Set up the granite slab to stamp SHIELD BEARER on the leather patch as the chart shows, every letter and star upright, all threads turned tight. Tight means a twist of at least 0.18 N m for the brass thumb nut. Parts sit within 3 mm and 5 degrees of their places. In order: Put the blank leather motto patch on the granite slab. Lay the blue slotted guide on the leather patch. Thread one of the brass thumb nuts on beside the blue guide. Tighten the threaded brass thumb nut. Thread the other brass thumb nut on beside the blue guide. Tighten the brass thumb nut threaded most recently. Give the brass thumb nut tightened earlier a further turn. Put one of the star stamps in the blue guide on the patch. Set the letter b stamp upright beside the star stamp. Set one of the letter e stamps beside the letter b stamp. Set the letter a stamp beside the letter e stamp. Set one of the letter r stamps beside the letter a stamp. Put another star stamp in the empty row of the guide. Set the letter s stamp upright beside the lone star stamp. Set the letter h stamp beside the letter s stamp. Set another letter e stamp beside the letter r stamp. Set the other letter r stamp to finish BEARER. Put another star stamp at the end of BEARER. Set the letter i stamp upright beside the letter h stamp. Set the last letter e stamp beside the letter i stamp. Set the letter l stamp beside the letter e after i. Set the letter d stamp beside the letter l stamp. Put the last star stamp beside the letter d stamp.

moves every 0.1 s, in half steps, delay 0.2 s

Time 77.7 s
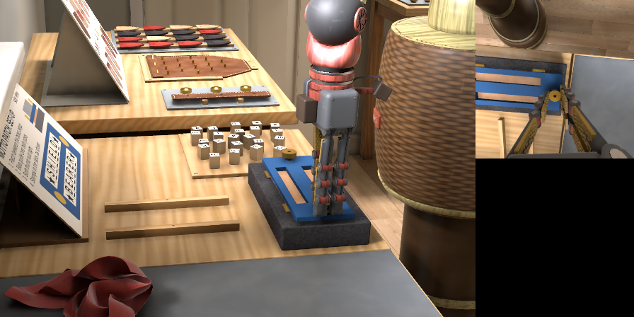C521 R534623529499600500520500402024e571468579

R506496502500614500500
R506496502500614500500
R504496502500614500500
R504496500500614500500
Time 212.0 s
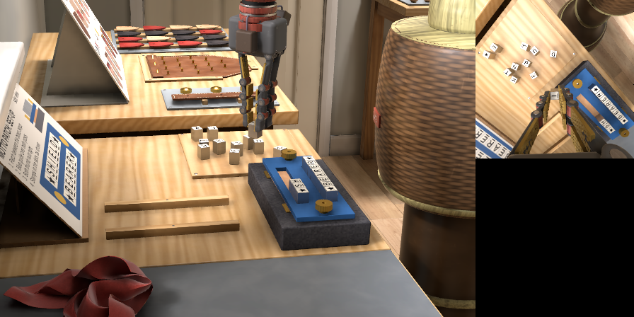C521 R511611587500600501588501452018e561453615

R541498406496438498500
R539500406498440498500
R535504410498444498500
R527522441498462500500
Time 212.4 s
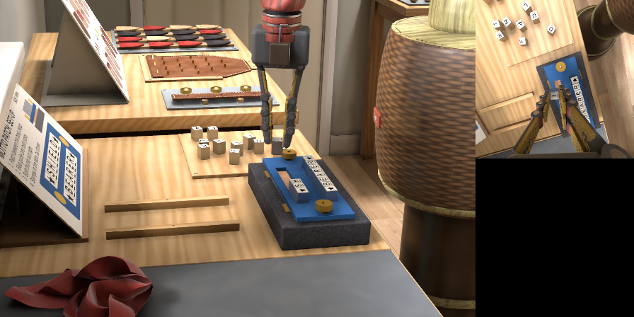C521 R520611567500600501600500494018e565454604

R513538475498482500500
R506530498
R500508502
hold
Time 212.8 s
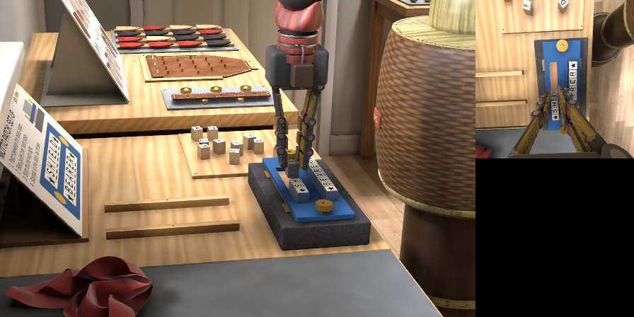C521 R524617556500600501598500517018e566459595

hold
R502502502
R500508504
R500510504
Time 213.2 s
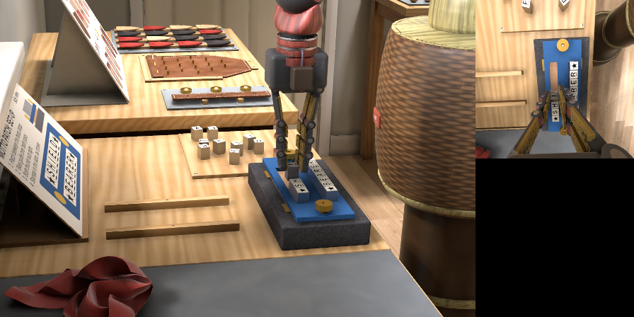C521 R524617556500600500598500517018e566460595

R500508502
R504504502
R506502500500498500500
R505500490500496500500
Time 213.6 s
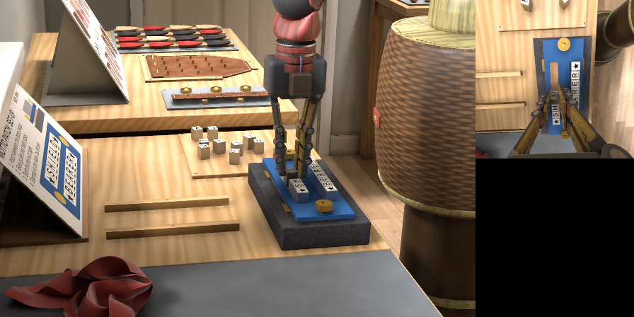C521 R524620556500600500599500517018e564461594

R507500482
R507498484500500500500
R506500494498504500500
R504500500
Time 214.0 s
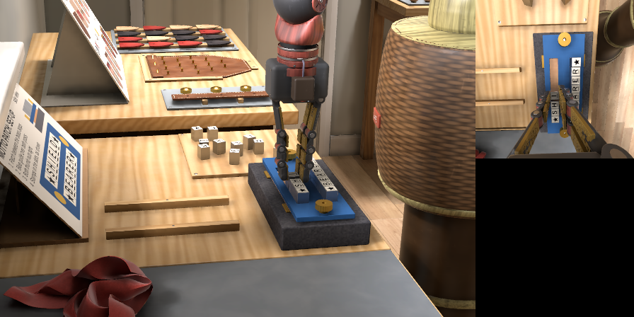C521 R525621554500600501598500519018e565462593

R502500502
R502500502
hold
hold
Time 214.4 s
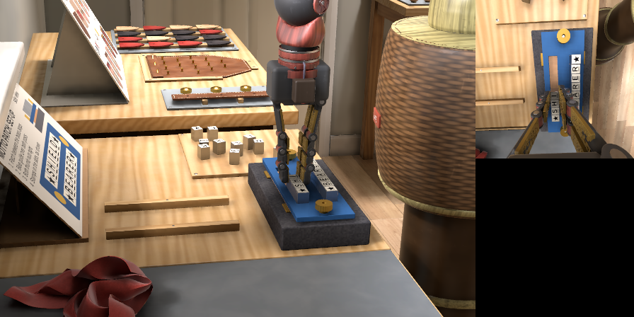C521 R525621553500600500599500517018e565463592

R502500502500500500510
hold
hold
hold
hold
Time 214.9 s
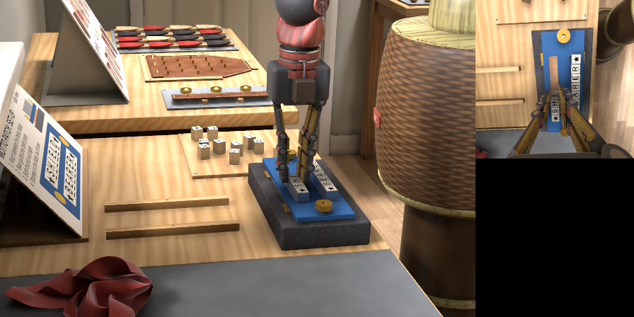C521 R525621553499600500599501517019e565463592

hold
R499482510500504500500
R495464522500510500500
R484460547500522500500
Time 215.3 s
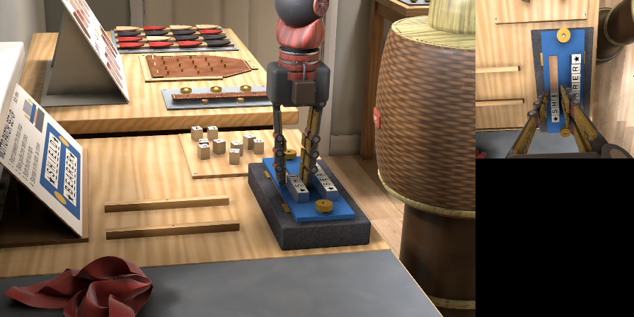C521 R525622553500600500599500517028e564463592

R474478575500536500500
R465492594500544500500
R463498598500548500500
R463496598500548500500
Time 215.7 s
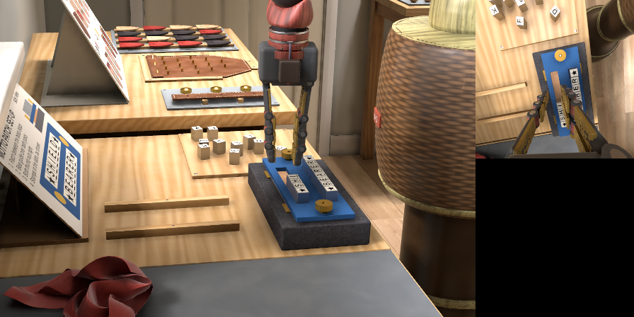C521 R519616567500600500600500493028e563458602

R465498598502548500500
R465496598502548500500
R463496598502548502500
R461496598502548502500
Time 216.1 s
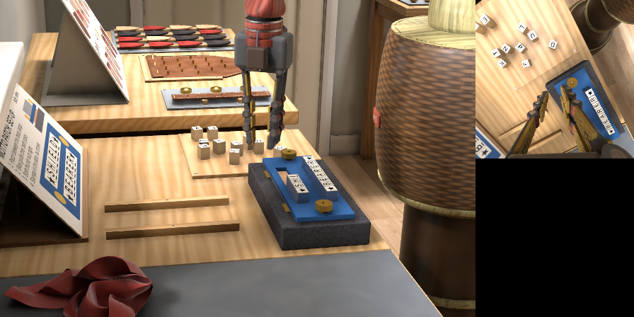C521 R511616588501600499591499459028e558457613

R463498598502548502500
R463498598502548500500
R463496598502548500500
R461496598502548502500
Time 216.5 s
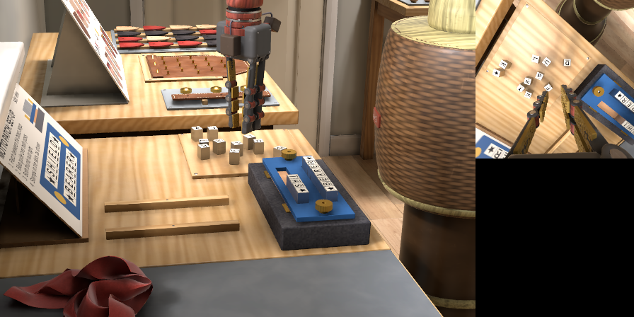C521 R502616608500600499571499430028e553457625

R461496598502548502500
R463500598502548500500
R465508596502546500500
R472526576502536502500
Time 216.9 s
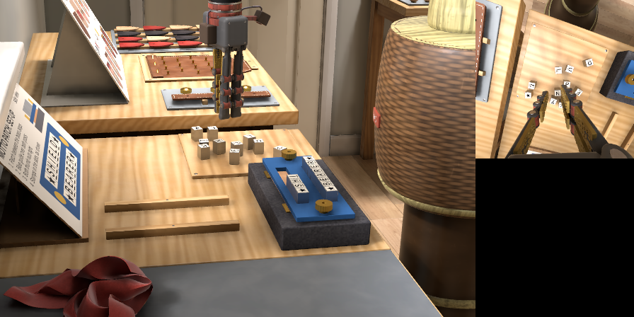C521 R495616626500600499546499411028e550458633

R486548541502520502500
R497550514
R500526502
R500502500502500502500
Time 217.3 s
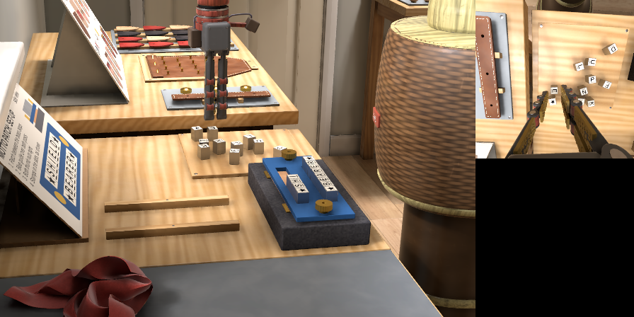C521 R490625639501600499526499403028e542465642

hold
hold
hold
hold
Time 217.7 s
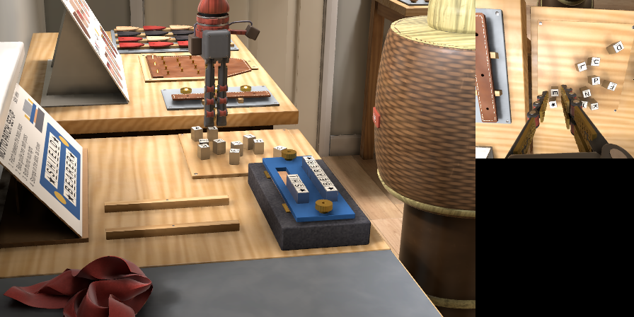C521 R490625639500600500525500403028e542465641

R500506500
R498514500
R500518502
R500514502500500500485
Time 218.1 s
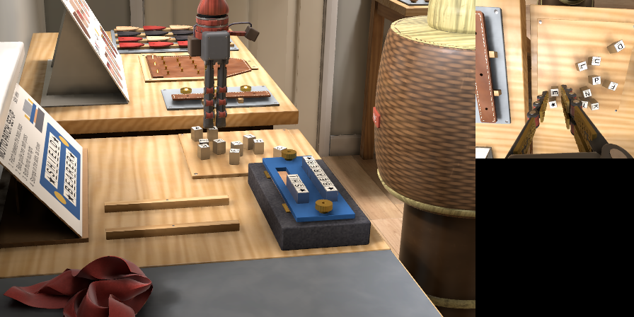C521 R489627639500600500525500403028e541466641

R502508502
R502502502
hold
R502498502
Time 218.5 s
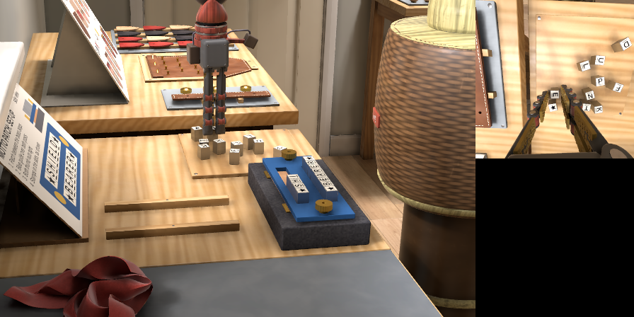C521 R489630639500600500525500403028e539469641

hold
hold
hold
R502498502500500500493
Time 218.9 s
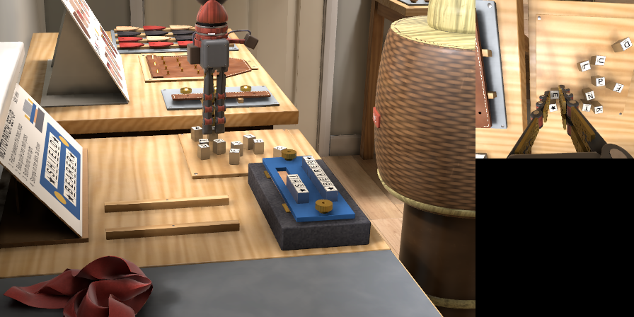C521 R489630639500600500525500403018e539469641

R502498502500500500504
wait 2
R502466502
R502434500498502500500
R505410488498508500500
R517410471500518500500
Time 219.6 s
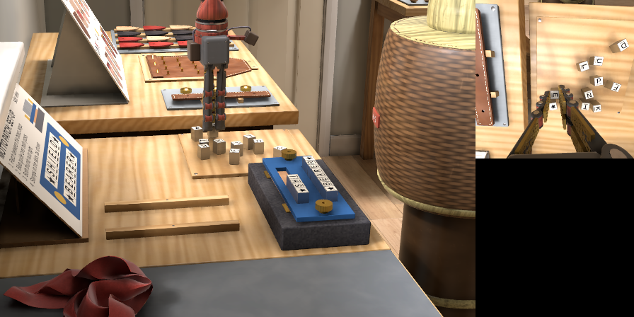C521 R489626639500600500525500403018e540467641

R527436441502536500500
R536470416500552498500
R541494404500558498500
R541498402498560500500
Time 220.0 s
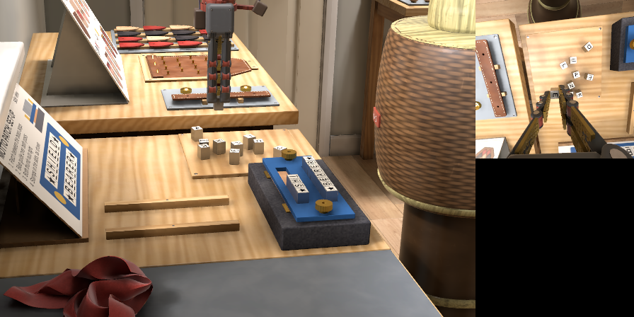C521 R493611630499600501506501400018e551455638

R545498402498560500500
R545496402498560500500
R545496404498560500500
R545498404498562500500
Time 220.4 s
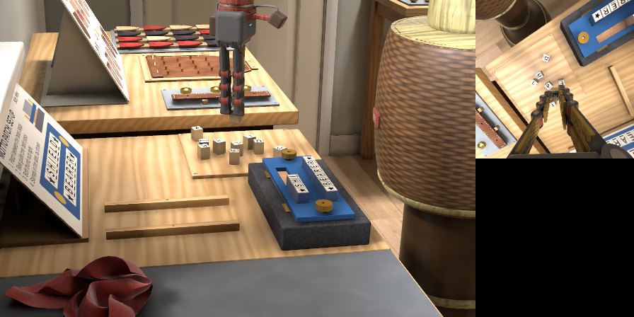C521 R502611609500600501463501407018e556454627

R543498402496562500500
R543498402496560500500
R543496402498560500500
R545496402498562498500
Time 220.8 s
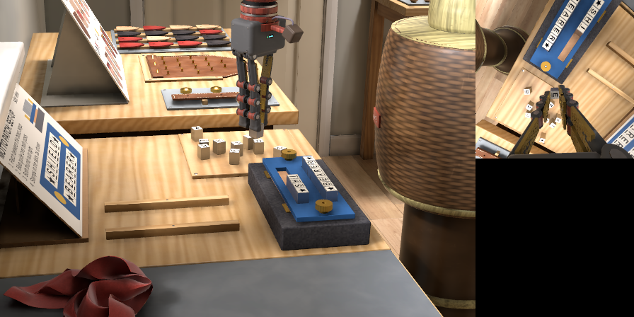C521 R511611588499600501427500432018e561453616

R545498402498562498500
R541504408498556500500
R527524437498538500500
R515540471498520500500
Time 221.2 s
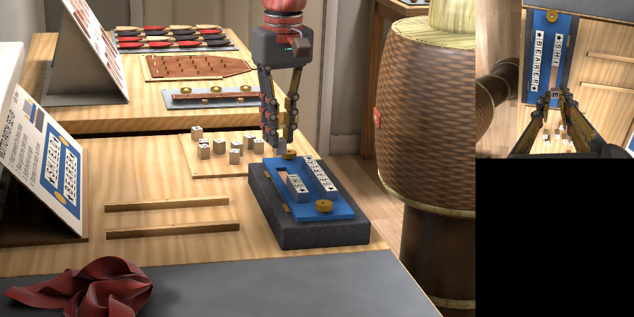C521 R520611568500600501405500470018e566454605

R504532494
R502510502
hold
hold
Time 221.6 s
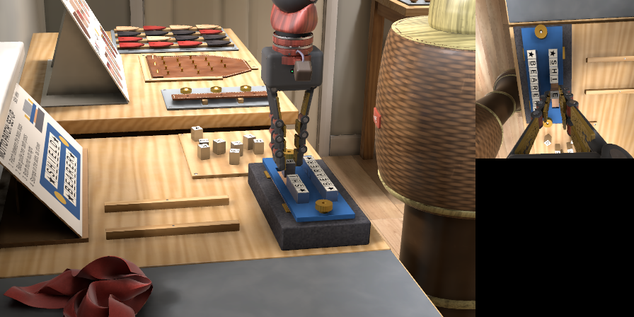C521 R523618561500600501402500482018e565459598

R502502500498500500500
R500506500498500498500
R500508502
R500506502
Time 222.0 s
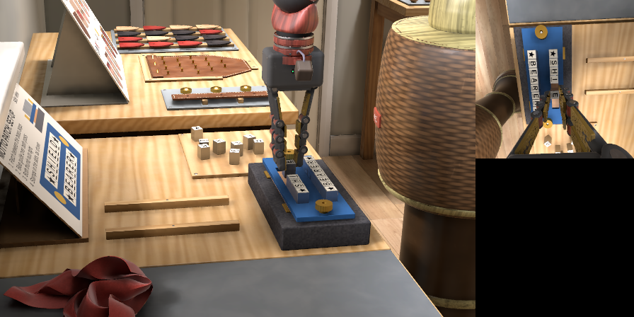C521 R523618561500600500402500483018e565459598

R502504502
R502502498500502500500
R503500490
R505498482500502500500
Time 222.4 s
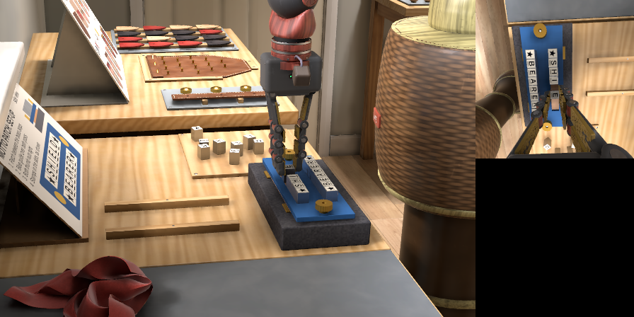C521 R523620561501600500402501483018e563461597

R507498484500500500500
R508498492500496502500
R504500500
R504500500
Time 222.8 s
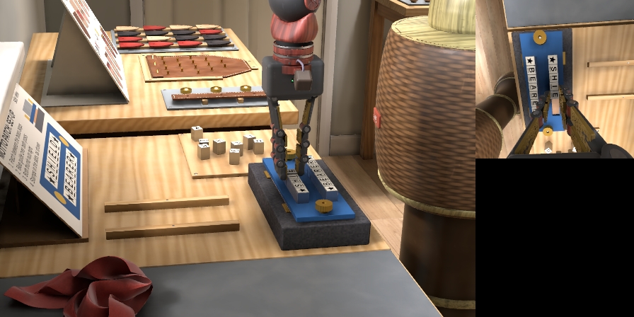C521 R524621558501600500401501483018e564462595

R504500500498500498500
hold
hold
R504500500500500500510
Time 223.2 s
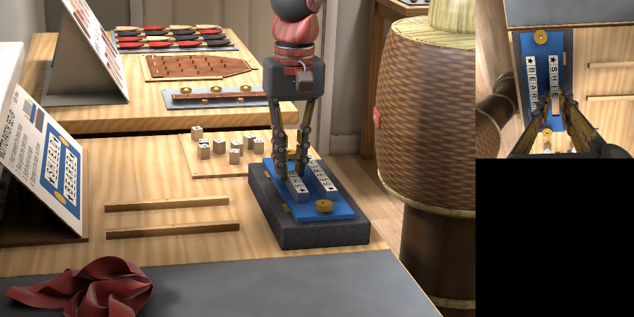C521 R524621558501600500402501482018e564462595

hold
hold
hold
R502498502
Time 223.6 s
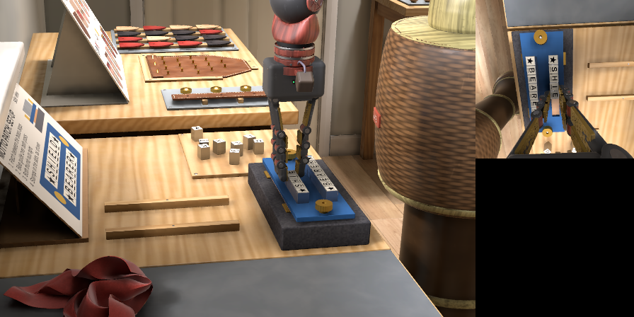C521 R524621558500600500402500482019e564462595

hold
R500492508
R499474518500498500500
R496460534500494502500
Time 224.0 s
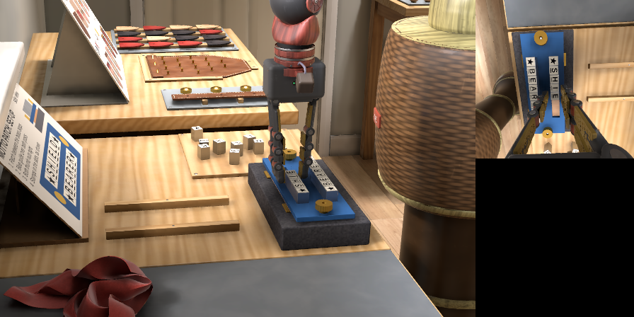C521 R524621558501600500402501482028e564462595

R489466563500490502500
R483486591500486500500
R479498603500484500500
R479498605500484500500
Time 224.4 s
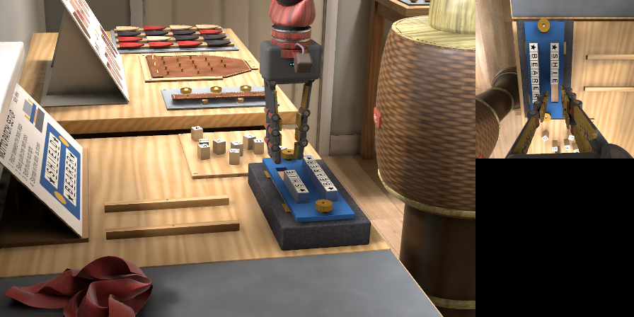C521 R521616570500600499403500476028e564457603

R481498603502484500500
R479496603502484500500
R479498603502484502500
R479498603502484502500
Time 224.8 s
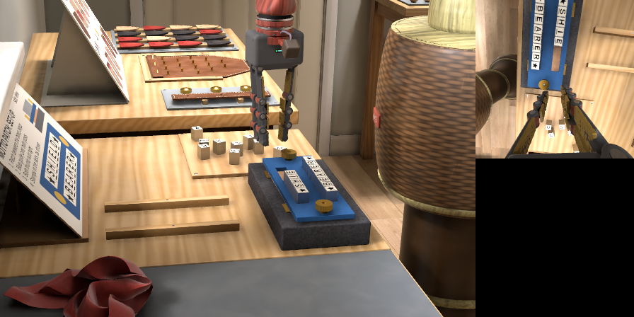C521 R517616589500600499406500466028e562455612

R481498603502484500500
R481498605502484500500
R481506603502484500500
R483516593502486500500
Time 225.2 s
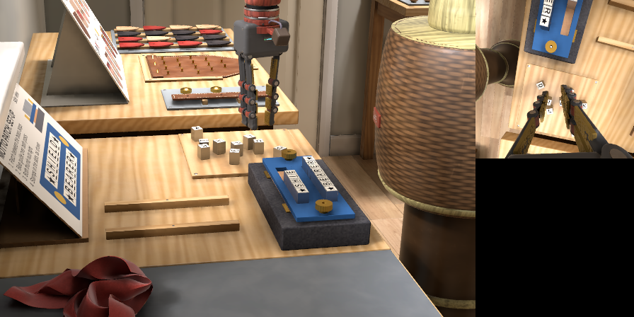C521 R512616611500600499411500455028e558454624

R489538561502490502500
R495554528
R500540508
hold
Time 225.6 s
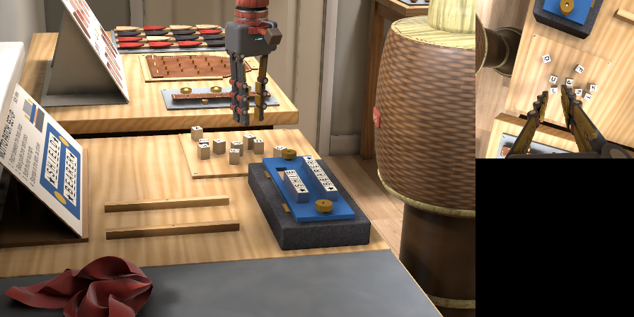C521 R508622627500600499415500447028e553457634

hold
hold
R502498502
hold
